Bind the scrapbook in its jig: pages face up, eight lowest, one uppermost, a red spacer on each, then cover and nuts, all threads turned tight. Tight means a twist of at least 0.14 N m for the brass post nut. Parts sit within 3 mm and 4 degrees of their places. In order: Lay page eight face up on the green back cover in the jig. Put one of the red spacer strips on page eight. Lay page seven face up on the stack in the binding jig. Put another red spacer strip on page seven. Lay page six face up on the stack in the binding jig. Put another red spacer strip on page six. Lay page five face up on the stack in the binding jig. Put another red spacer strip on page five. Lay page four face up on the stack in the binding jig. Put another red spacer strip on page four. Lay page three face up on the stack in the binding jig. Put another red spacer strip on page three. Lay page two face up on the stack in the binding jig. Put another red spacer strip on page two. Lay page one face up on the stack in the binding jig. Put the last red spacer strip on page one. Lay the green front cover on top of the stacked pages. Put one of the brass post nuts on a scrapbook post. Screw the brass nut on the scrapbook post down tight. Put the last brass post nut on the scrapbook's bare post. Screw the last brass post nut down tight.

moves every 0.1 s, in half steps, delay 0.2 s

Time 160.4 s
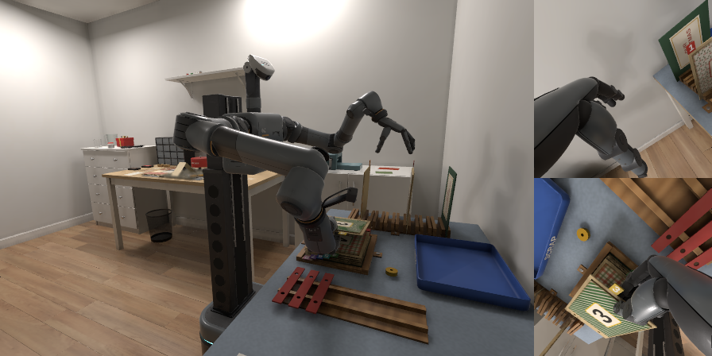C511 R540564408545517588499598481000t517539623i524555624m506554625r487542557e453502429 L627526523500600499411501546096t517513622i529394623m506393625r482393621e589526612

R501508502494500501500
R499504503494500501500
R499502503495500503500
hold
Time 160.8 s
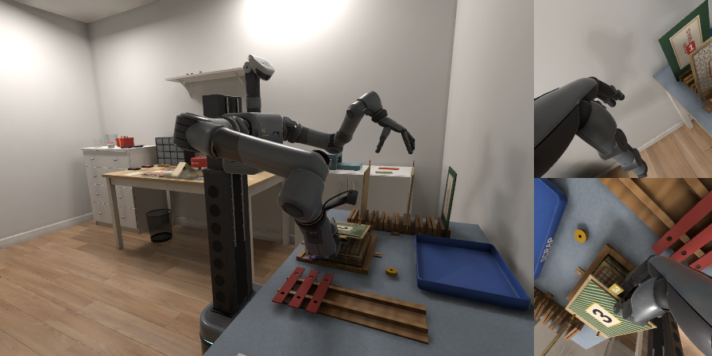C511 R540566408545521587498597478000t517539623i524555624m506554625r487542557e453502429 L627526523500600499411501546096t517513622i529394623m506393625r482393621e589526612

R500500500498500501500
R500500500
hold
hold
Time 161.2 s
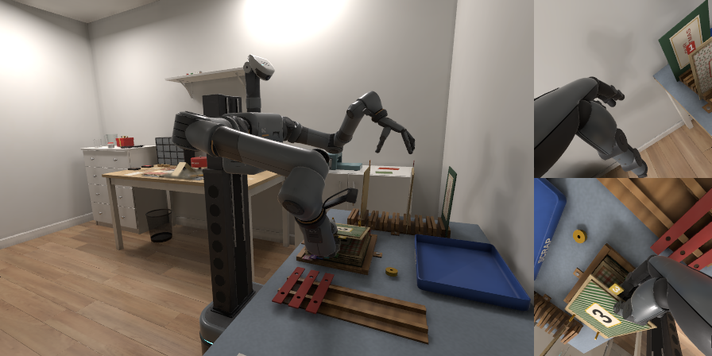C511 R540566408545523586497597476000t517539623i524555624m506554625r487542557e453501429 L627526523500600499411501546096t517513622i529394623m506393625r482393621e589526612

R501498502491500505500t502513496i500494498m500493497
R502496504481500507500t500499500i500499500m500499500
R501496506474500511500i500501500m500501500
R502498508469500514500t500501500i500499500m500500499
R502502508467500515500t500501499i500500499m500500499
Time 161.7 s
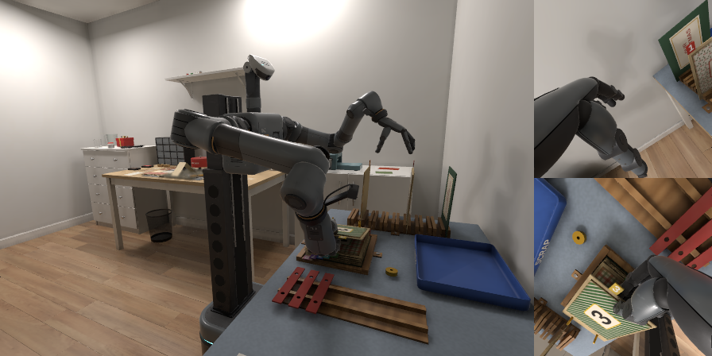C511 R540566409544532584493594467002t517537624i524556625m506554625r487542557e451498430 L627526523500600499411501546096t517513622i529394623m506393625r482393621e589526612

R502504508465500516500
R501506506466500517500t500495500i501506500m500507500r500500501
R501504502467500515500t500496500i500504500m500506500r500499503
R496502493469500514500t500490500i501509499m500511499r500499505
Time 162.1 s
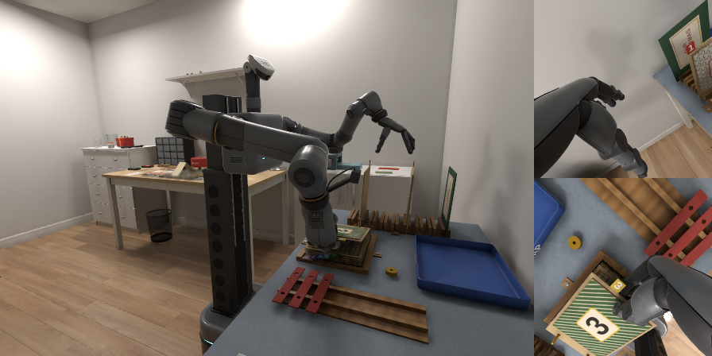C511 R540568409539557573483582446004t517537623i524557624m506556625r487542557e449493431 L627526523500600499411501546096t517513622i529394623m506393625r482393621e589526612

R492500484469500514500t500491500i501509500m500509500r500499506
R490498476471500513500t500493500i501507500m500506500r500499505
R487494471472498510500t500497500i500502500r500499504
R486488469474490507500
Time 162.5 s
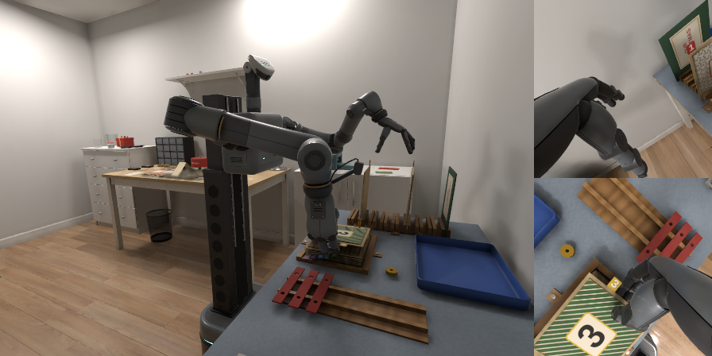C511 R539569407532574559475567430022t517528623i525566624m506566624r487541562e448492431 L627526523500600499411501546096t517513622i529394623m506393625r482393621e589526612

R487486471478482505500i500499500r500500502
R490484472482474500500
R493486474485468497500
R493488474485464497500
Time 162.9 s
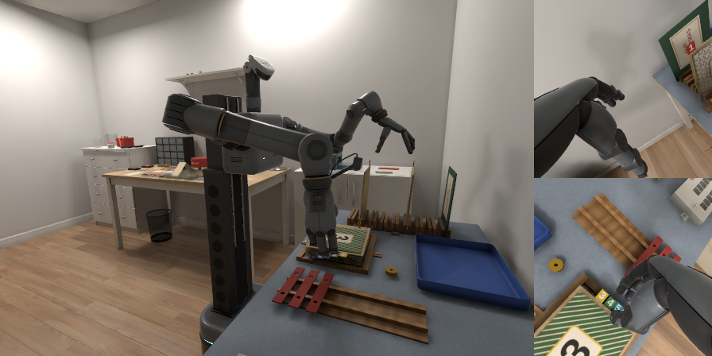C511 R536566400523586545479550416027t517525623i525568624m506568624r487540566e447490432 L627526523500600499411501546096t517513622i529394623m506393625r482393621e589526612

R493494477485464497500
R493498477485464497500
R492504480487464496500
R493506477487466496500
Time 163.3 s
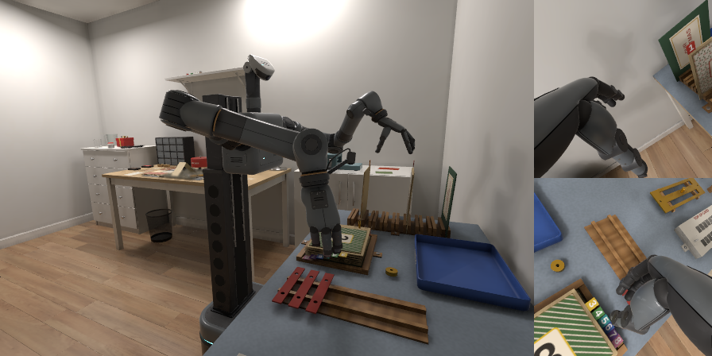C511 R534565395514590541500541409027t517525623i525568624m506568624r487540567e445488433 L627526523500600499411501546096t517513622i529394623m506393625r482393621e589526612

R493508477487466496500
R493508479486464494500
R492506480484464495500
R491506478485466497500
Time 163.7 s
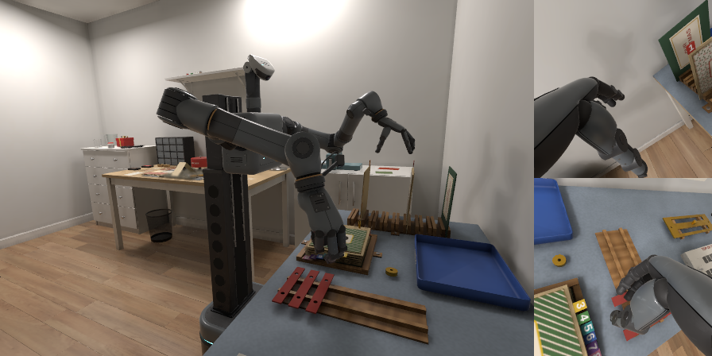C511 R532566389506594533529530409027t517525623i525568624m506568624r487540567e443486434 L627526523500600499411501546096t517513622i529394623m506393625r482393621e589526612

R492506480487466496500
R492508480487466496500
R491508478487464496500
R491506478485464497500
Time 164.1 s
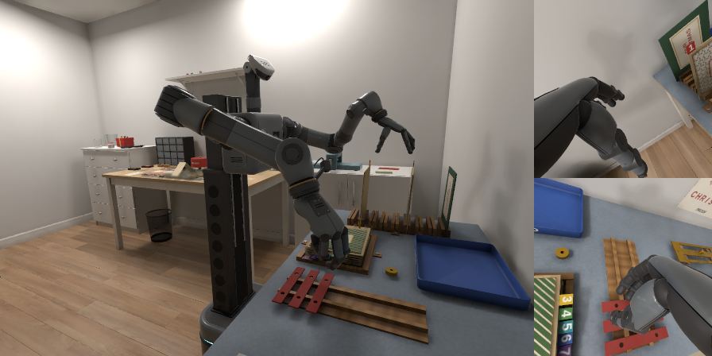C511 R530568384501597523553519418027t517525623i525568624m506568624r487540567e442485435 L627526523500600499411501546096t517513622i529394623m506393625r482393621e589526612

R492506480485466497500
R492508480487466496500
R492508480487464496500
R492508480487466496500
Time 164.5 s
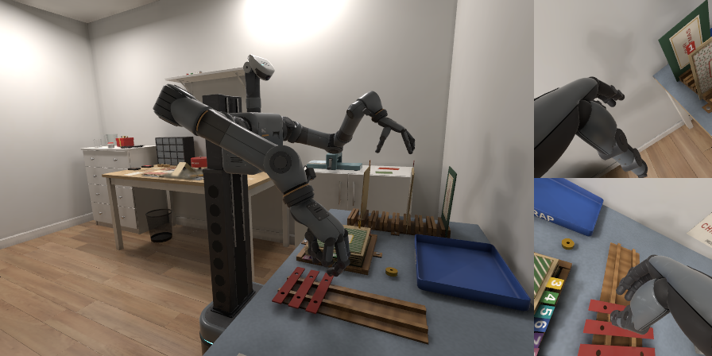C511 R528569379498599512573509433027t517525623i525568624m506568624r487540567e442485435 L627526523500600499411501546096t517513622i529394623m506393625r482393621e589526612

R493506481487470496500
R494504485489476497500
R495502491493484499500
R498500496497492499500
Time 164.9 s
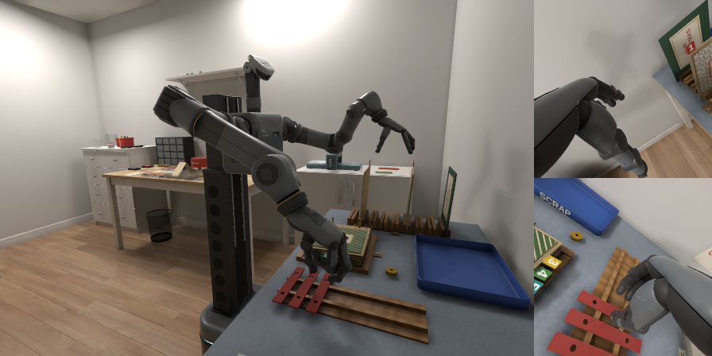C511 R527571374500600502587501451027t517525623i525568624m506568624r487540567e442486435 L627526523500600499411501546096t517513622i529394623m506393625r482393621e589526612

hold
hold
R503510501
R504522503
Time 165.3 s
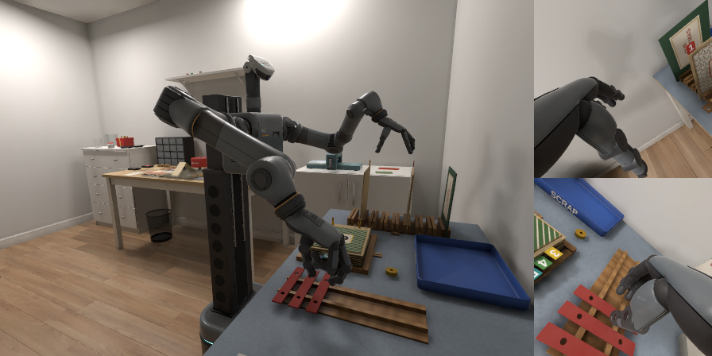C511 R526571374500600500590500456027t517525623i525568624m506568624r487540567e442486435 L627526523500600499411501546096t517513622i529394623m506393625r482393621e589526612

R504524503
R503520501499502503500
R500518500
R500518500500500500500
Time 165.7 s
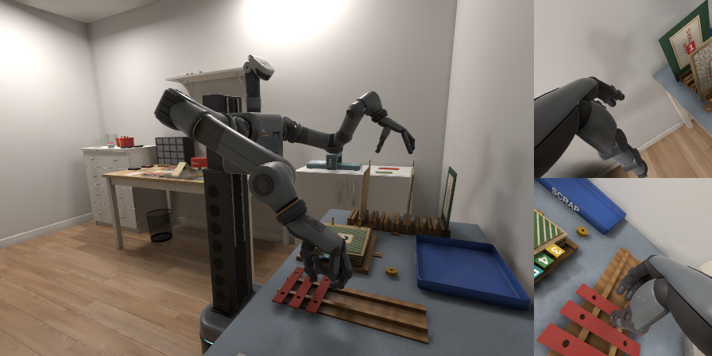C511 R527575374500600500590500456027t517525623i525568624m506568624r487540567e443488434 L627526523500600499411501546096t517513622i529394623m506393625r482393621e589526612

R502512499
R505508497
R509504495
R510500497
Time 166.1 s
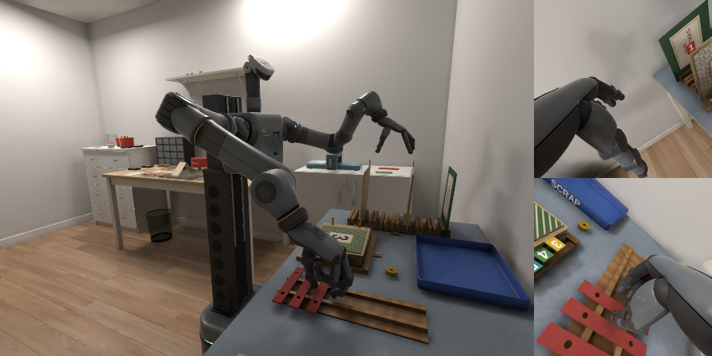C511 R527578374500600500590501456027t517525623i525568624m506568624r487540567e443490433 L627526523500600499411501546096t517513622i529394623m506393625r482393621e589526612

hold
R498500501
R495500503
R495504503
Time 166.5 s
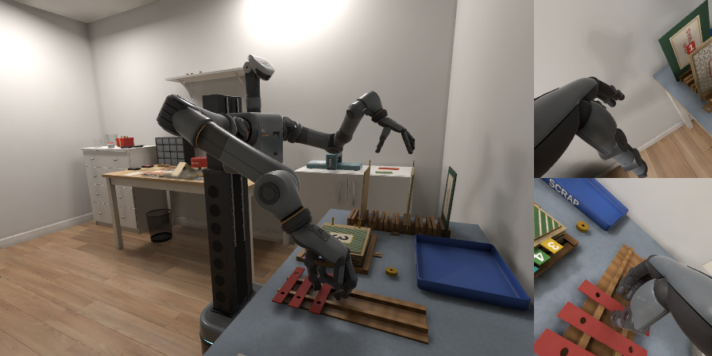C511 R529578373500600500590500456027t517525623i525568624m506568624r487540567e444491433 L627526523500600499411501546096t517513622i529394623m506393625r482393621e589526612

R496508502
R498510501
hold
hold
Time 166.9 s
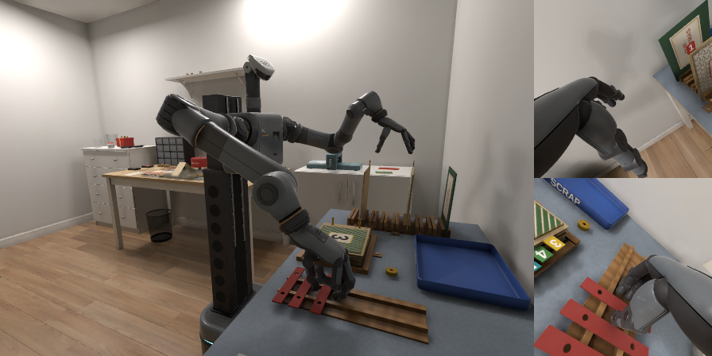C511 R528580374499600500590501456027t517525623i525568624m506568624r487540567e444491433 L627526523500600499411501546096t517513622i529394623m506393625r482393621e589526612

Rt500502500i500498500m500498500
Rt500504500i500496500m500495500
hold
Rt500503500i500496500m500495500
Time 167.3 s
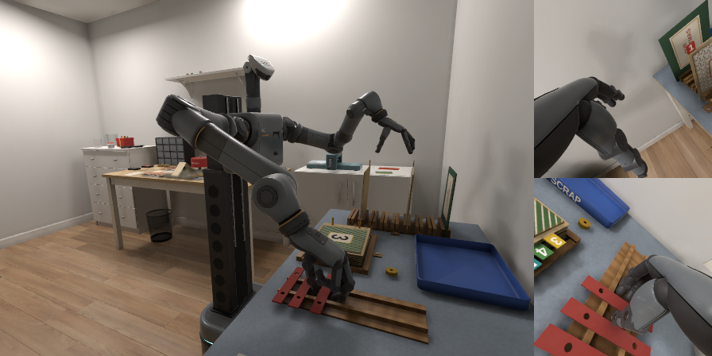C511 R528580374500600500590500456023t517527623i525566624m506566624r487540567e444491433 L627526523500600499411501546096t517513622i529394623m506393625r482393621e589526612

Rt500503500i500496500m500495500
Rt500498500i500496500m500495500
R500500500t500501500i500500499m500499500
Rt501507498i500499499m500498498r500500498
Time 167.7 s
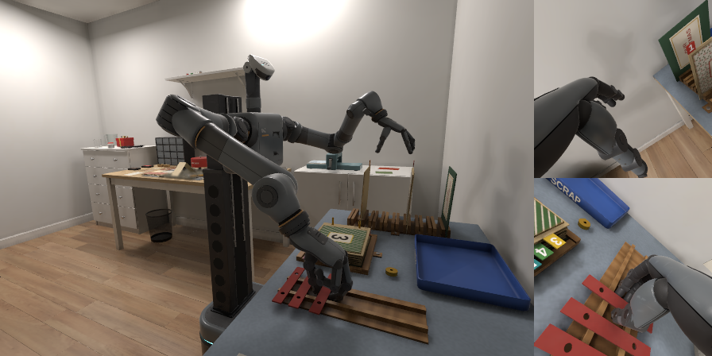C511 R528580374500600500590500456018t517528623i525563625m506562625r487540567e444491433 L627526523500600499411501546096t517513622i529394623m506393625r482393621e589526612

Rt501514497i500498499m500497498r500500497
Rt501514496i500496499
R500498500t501512497i500494499m500495498r500500497
R502486504m500494497r500500497
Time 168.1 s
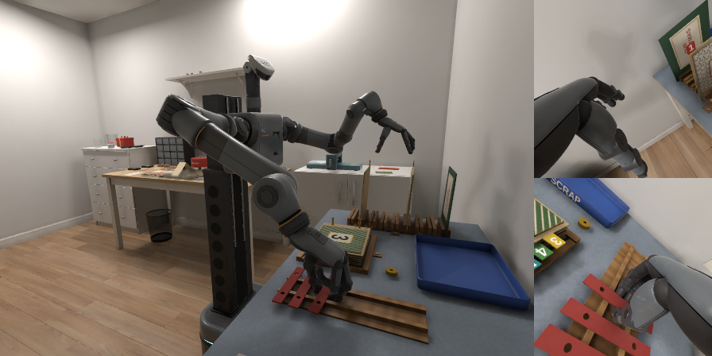C511 R528580373500600500590500456016t517530623i525563624m506562625r487540564e444492433 L627526523500600499411501546096t517513622i529394623m506393625r482393621e589526612

R505468509500496500500m500493497r500500497
R508450525500488500500r500500497
R516440544500478500500
R525438561500470500500m500494498r500501497
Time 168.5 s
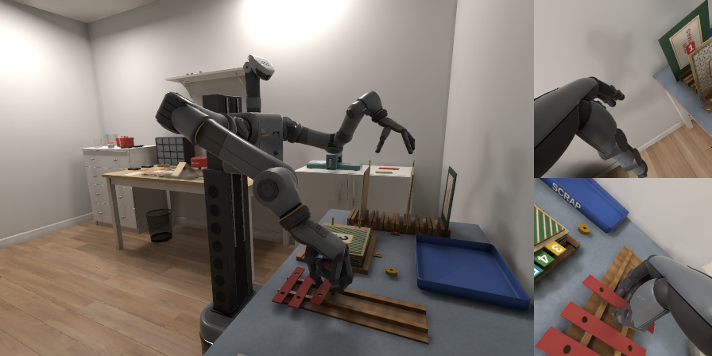C511 R529574376500600500591500459016t517530623i525563625m506561624r487540561e443488434 L627526523500600499411501546096t517513622i529394623m506393625r482393621e589526612

R531444577500466500500
R536462587500462500500
R537482593503462501500r500501499
R540494599503462501500
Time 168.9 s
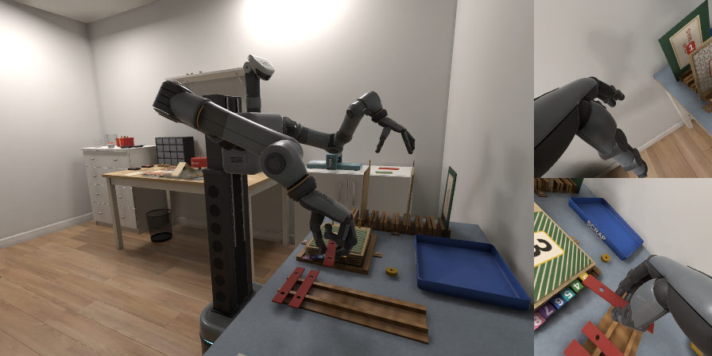C511 R535563391500600499598500482016t517530623i525563625m506562624r487541558e441482437 L627526523500600499411501546096t517513622i529394623m506393625r482393621e589526612

R540498599502462499500
R538500595502462499500
R535500590500462500500
R534498584500462500500
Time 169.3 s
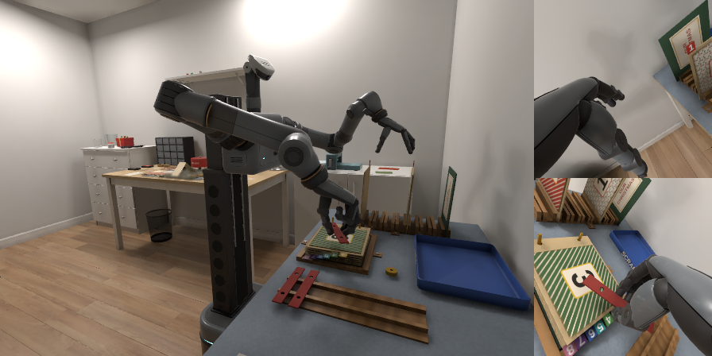C511 R544562412500600500599500511016t517530623i525563625m506562624r487542557e442483436 L627526523500600499411501546096t517513622i529394623m506393625r482393621e589526612

R531500578502462499500
R529500573502462499500e526524484
R527500569503462501500e530522484
R527498565500460500500e530528484
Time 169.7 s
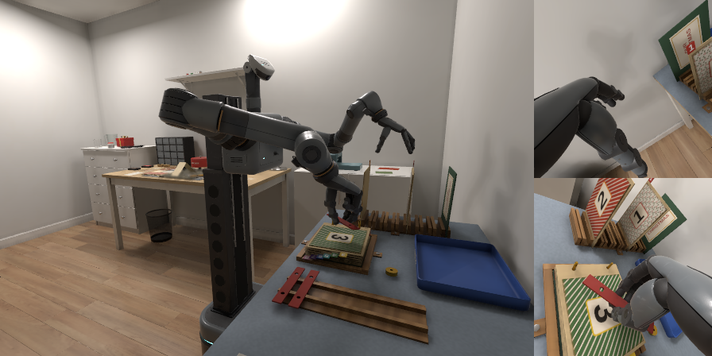C511 R551562429500600500592500538016t517530623i525563625m506562624r487542557e446488433 L627526523500600499411501546096t517513622i529394623m506393625r482393621e589526612

R523500558500462500500e535532484
R518500547500462500500
R517498541502462499500
R516500539502462499500
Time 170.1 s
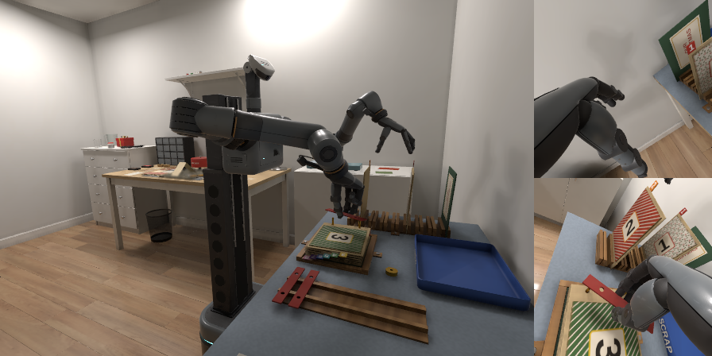C511 R556562442500600499578501563016t517530623i525563625m506562624r487542557e453494429 L627526523500600499411501546096t517513622i529394623m506393625r482393621e589526612

R515502537500462500500
R514506531500464500500
R510508524501468502500
R506508517500476500500
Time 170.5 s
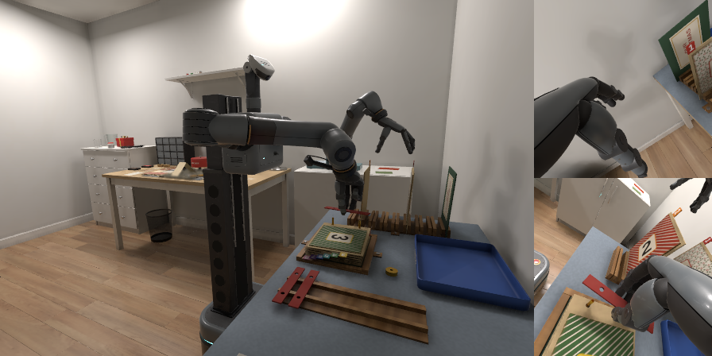C511 R559563449500600500557500582016t517530623i525563625m506562624r487542557e461501427 L627526523500600499411501546096t517513622i529394623m506393625r482393621e589526612

R503506510500484500500
R502502504500492500500
hold
hold
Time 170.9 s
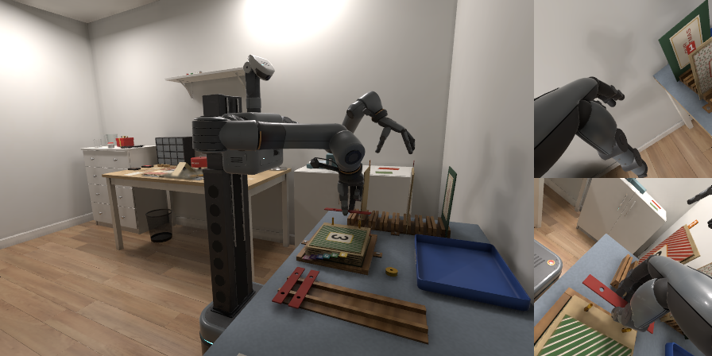C511 R560564452499600500545500589016t517530623i525563625m506562624r487542557e466504427 L627526523500600499411501546096t517513622i529394623m506393625r482393621e589526612

hold
R499502498
R498504496498498501500
R497504495497496504500
R496504493497496504500
R496506493497498504500
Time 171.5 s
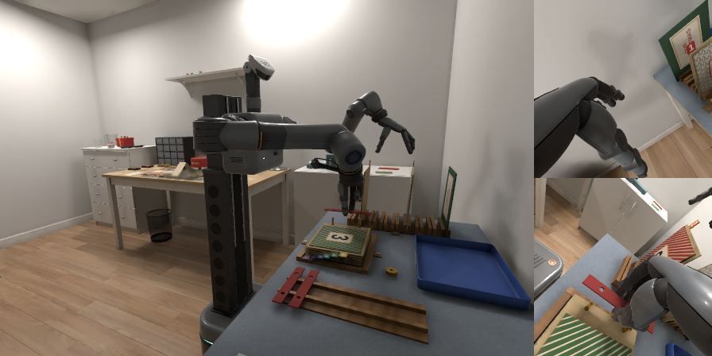C511 R560565451499600499544501590016t517530623i525563625m506562624r487542557e466505427 L627526523500600499411501546096t517513622i529394623m506393625r482393621e589526612

R496508493496498505500
R496508493496496505500
R498506492497496504500
R498506492497496504500
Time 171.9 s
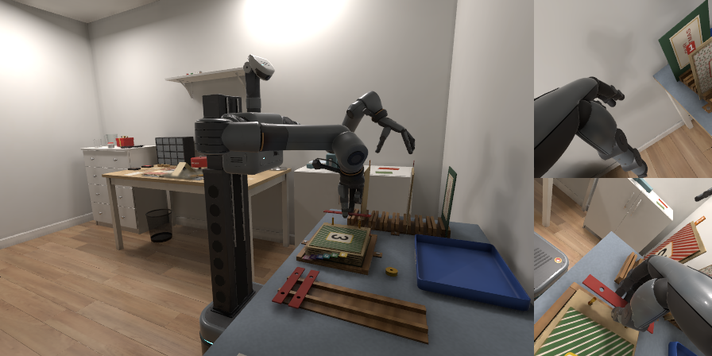C511 R559566450496600497542505590016t517530623i525563625m506562624r487542557e467505427 L627526523500600499411501546096t517513622i529394623m506393625r482393621e589526612

R496506493496498505500
R498508496496498502500t500511497i500493498r500501499
R499508498498498501500
R499510498498500501500
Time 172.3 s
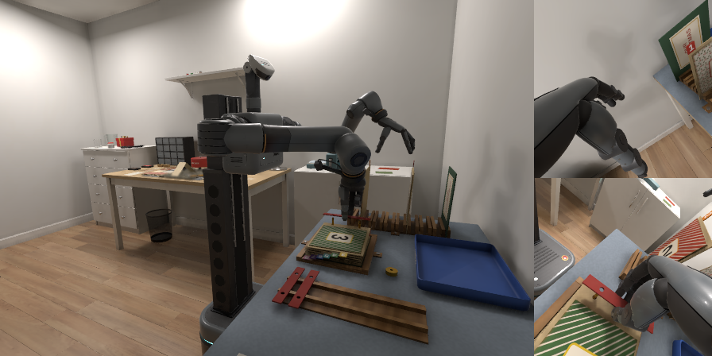C511 R559567448493600494540508591016t517530623i525563625m506562624r487542557e468506427 L627526523500600499411501546096t517513622i529394623m506393625r482393621e589526612

R500510500496500502500
R501512502
R501510502498500501500
R500510500
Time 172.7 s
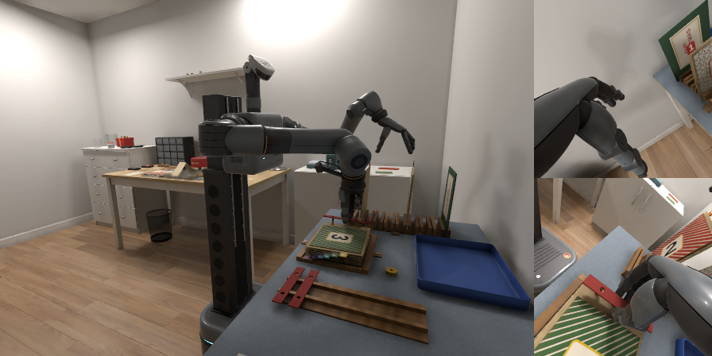C511 R559570448492599492539510591016t516530623i525562624m506562625r486543556e469507427 L627526523500600499411501546096t517513622i529394623m506393625r482393621e589526612

R500508500
hold
R500500500498500501500
hold
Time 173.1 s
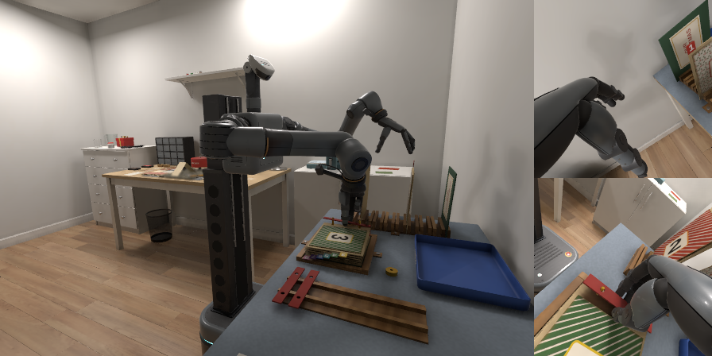C511 R559571448492599492539511591016t516530623i525562624m506562625r486543556e470507427 L627526523500600499411501546096t517513622i529394623m506393625r482393621e589526612

hold
hold
Rt501505499i500497499m500497499
Rt499500500i500499500m500499500
Rt500499500i500501500m500501500
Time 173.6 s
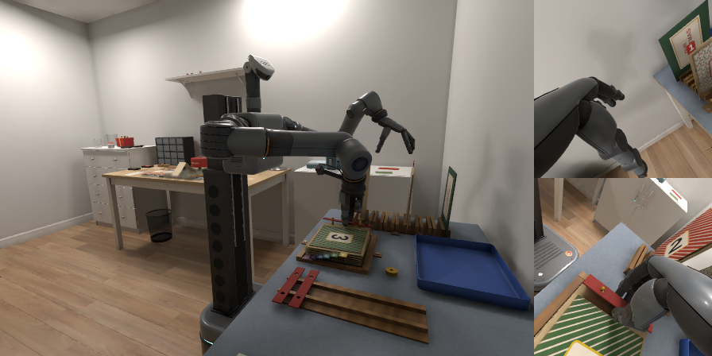C511 R559572448491599491539512591016t516530623i525562624m506562625r486543556e470507427 L627526523500600499411501546096t517513622i529394623m506393625r482393621e589526612

Rt500499500i500502500m500502500
Rt500498500i500502500m500503500
Rt500498500i500503500m500503500
Rt500497500i500503500m500503500
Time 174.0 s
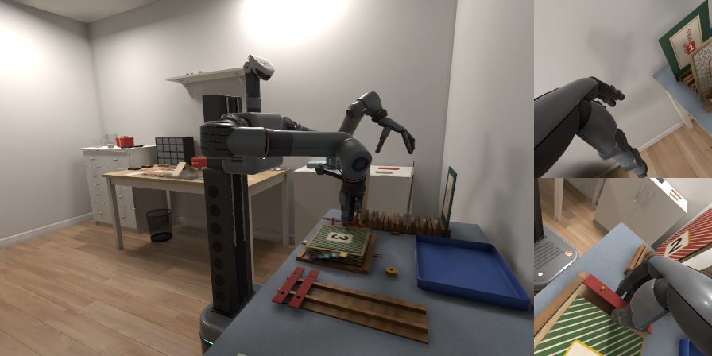C511 R559571448491599491539512591020t516528623i525564625m506564625r486543556e470507427 L627526523500600499411501546096t517513622i529394623m506393625r482393621e589526612

Rt500499500i500503500m500504500r500498504
Rt501499500r500497506
Rr500498508
Ri500501500
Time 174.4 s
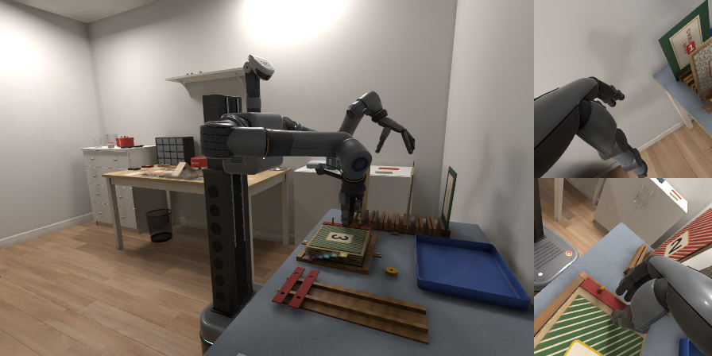C511 R559571448491599491539512591026t516526623i525567625m506568625r487542558e470507427 L627526523500600499411501546096t517513622i529394623m506393625r482393621e589526612

Rr500500504
hold
hold
Rr500500501
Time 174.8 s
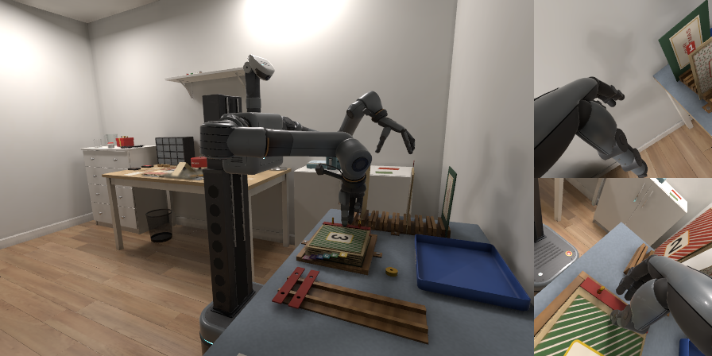C511 R559571448491599491539512591027t517526623i525569625m506569625r487540566e470507427 L627526523500600499411501546096t517513622i529394623m506393625r482393621e589526612

hold
R498490501500502500500
R498476501500504500500
R500462500501510497500t500504500i500495500m500494499
R500456500501520497500e482468500
R499454498499530498500t500504500m500495500
